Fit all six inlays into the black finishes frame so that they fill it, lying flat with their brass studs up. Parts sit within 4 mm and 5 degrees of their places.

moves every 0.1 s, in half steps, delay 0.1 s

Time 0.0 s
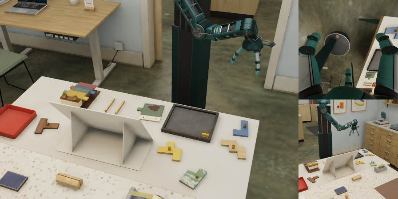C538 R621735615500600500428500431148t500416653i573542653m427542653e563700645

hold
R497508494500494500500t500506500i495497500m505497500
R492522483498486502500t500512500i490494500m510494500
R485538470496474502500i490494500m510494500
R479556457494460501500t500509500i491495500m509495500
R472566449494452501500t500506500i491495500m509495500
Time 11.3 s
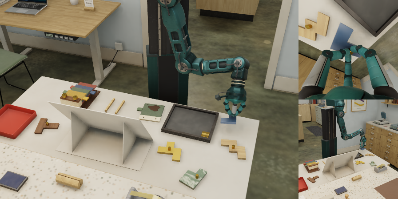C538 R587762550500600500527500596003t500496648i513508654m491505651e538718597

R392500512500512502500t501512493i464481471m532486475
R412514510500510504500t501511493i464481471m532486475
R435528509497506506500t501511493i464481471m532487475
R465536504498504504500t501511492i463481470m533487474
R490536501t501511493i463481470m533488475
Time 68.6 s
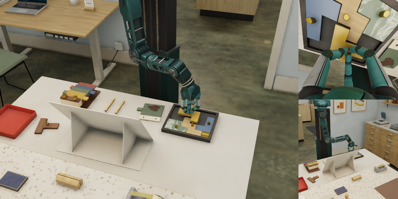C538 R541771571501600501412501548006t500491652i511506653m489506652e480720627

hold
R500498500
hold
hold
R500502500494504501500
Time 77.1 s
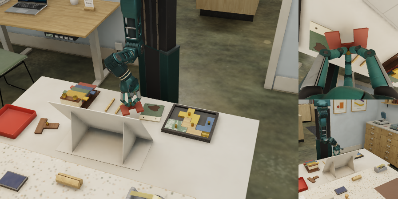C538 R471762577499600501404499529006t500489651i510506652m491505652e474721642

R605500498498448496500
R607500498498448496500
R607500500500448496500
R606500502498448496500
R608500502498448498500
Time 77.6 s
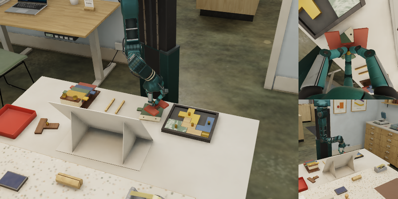C538 R500762577500600501402500480006t500489651i510506652m491505652e472721636

R604502502498450498500
R592512502500456498500
R572526502500466498500
R540534500500482498500
R514536500
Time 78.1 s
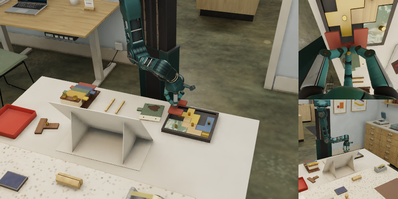C538 R524766577499600500417499444006t500489651i510506652m491505652e478720625

R500530500
R498520500
R500510500
hold
R500500500
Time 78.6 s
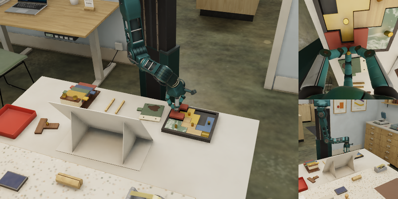C538 R524771577500600500417500444006t500489651i510506652m491505652e478720625

hold
hold
R500504500496502500500
R500508500496504500500
R500508500
R500506500
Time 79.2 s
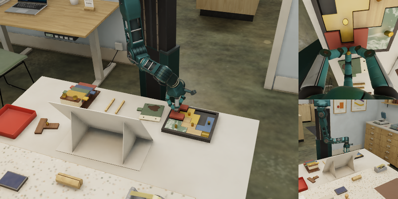C538 R524772577500600498417499445006t500489651i510506652m491505652e478720626

R500506500498500500500
R498506500
R498508500
R500508500
R502508500
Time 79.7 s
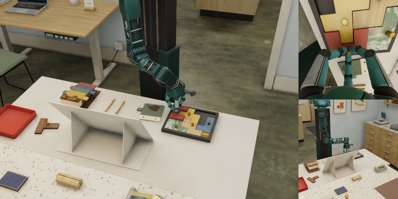C538 R524774577500600497416499445006t500489651i510506652m491505652e477720627

R502508500
R500508500
hold
hold
hold
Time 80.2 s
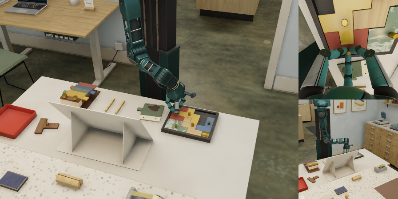C538 R524776577500600498416499445006t500489651i510506652m491505652e477720627

R500502500t500512494i484490489m516490489
Rt500501500i499500500m501500500
Rt500499500i501500500m499500500
Rt500498500i501501500m499501500
Rt500498499i501501499m499501499
R500498500t500498499i502501499m498501499
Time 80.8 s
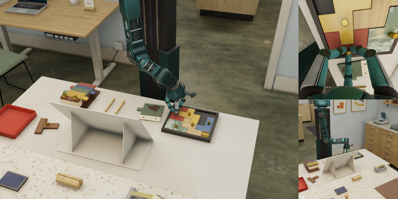C538 R524776577500600497416499445011t500486652i512507652m489507652e477720627

R500482500t500490500i508505500m491505500
R496464500t500487501i512507500m487508500
R482450498492494501500i510506501m489506501
R464446494481486504500
R439466489471476509500
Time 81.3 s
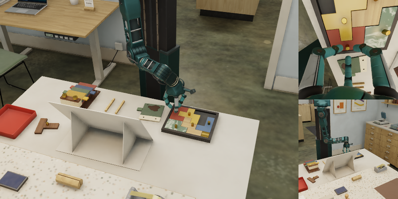C538 R523769577500600495417497444035t500474652i522513652m478513652e477721627

R415490484462468514500
R405500481460462516500
R405502481464460518500
R408502480468462521500
R410500480471462523500
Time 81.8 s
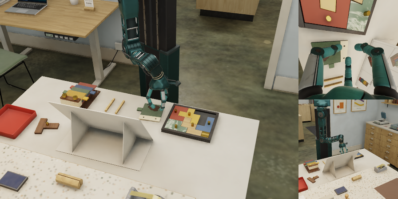C538 R501765572496593463439468427039t500472652i524514652m476514652e470721641

R410498480475460523500
R410498478479460524500
R412500480485460525500
R411500482489460527500
R409500484495460526500
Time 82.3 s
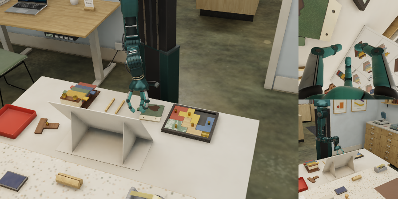C538 R476764566497582442477443421039t500472652i524514652m476514652e471720649

R409498486499460526500
R409496488503460525500
R407494488507460523500
R405490489511458523500
R403484489514458522500
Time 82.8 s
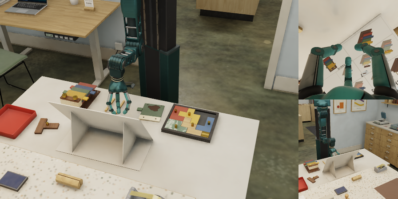C538 R452763562503581442521443421039t500472652i524514652m476514652e474721643

R403476489516458520500
R401472489516458520500
R400468493518460518500
R400464499519462514500
R396464511519462510500
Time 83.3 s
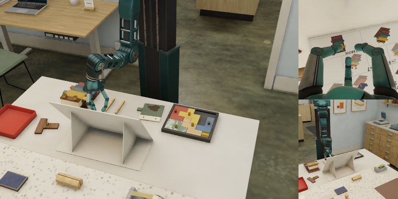C538 R425756560509590457560461431039t500472652i524514652m476514652e465720625

R395468518519464510500
R395476524519464510500
R392488526519466508500
R391502522519468510500
R390514514519468512500
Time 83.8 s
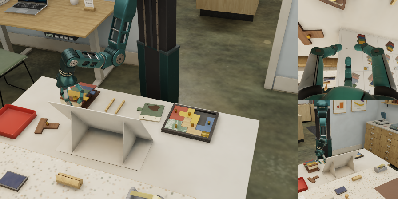C538 R397749566513596477584477450039t500472652i524514652m476514652e448714613

R395530502519468514500
R400544491516468516500
R418556481512470517500
R434560477508472515500
R458556479505478513500
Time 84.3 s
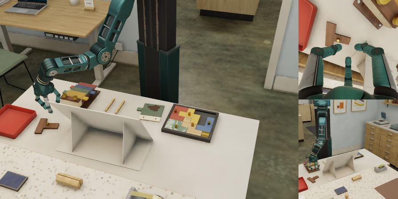C538 R369759567506600497597493475039t500472652i524514652m476514652e434706606

R478546483501484508500
R491534489
R499522494500496504500
hold
R502504498
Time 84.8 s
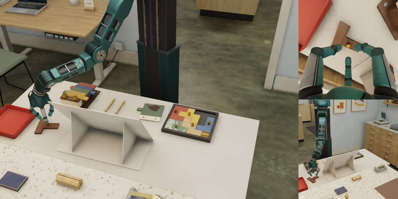C538 R362770564500600500599500488039t500472652i524514652m476514652e430702602

hold
hold
hold
R498516502t500502500i498499500m502499500
R498530504500502500500t500504500i496498500m504498500
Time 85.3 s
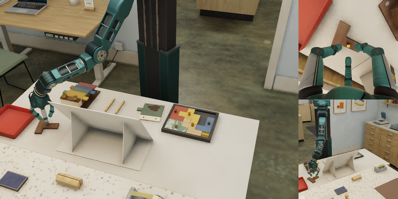C538 R362771563500600500599500489039t500472652i524514652m476514652e431703603

R498530502
R498526500t500504501i496497500m504498500
R500522500t500504501i496497500m504498500
R500518500t500504500i496497500m504498500
R500510500t500506500i496497500m504497500
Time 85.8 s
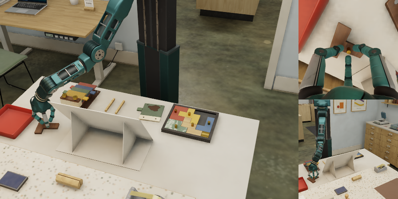C538 R362778564500600500599500488027t500478653i519511653m481511652e429701601

Rt500506500i495497500m504497500
Rt500505500m504497500
Rt500505500i495497500m505497500
Rt500506500i495497500m505497500
Ri495497500m505497500
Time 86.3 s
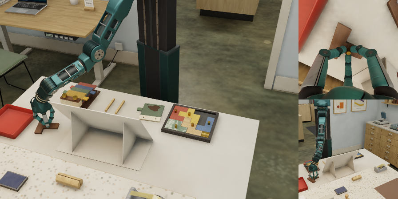C538 R362779564500600500599500488012t500486653i513507653m487507653e428700601

Rt500506500i500500499m501500500
Rt500509495i487492492m513493492
Rt500519488i475486482m524486482
Rt500525482i467481472m533481472
Rt500524484i468482474m532482474
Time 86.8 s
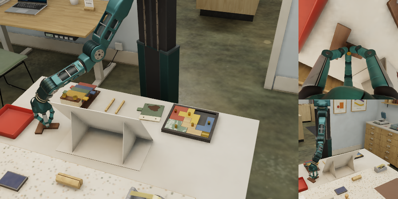C538 R362779564500600500599500488007t500491652i511506652m489506652e428700601

Rt500523484i468482474
R500496500t500522485
R500484500
R500466498
R498442496498502500500
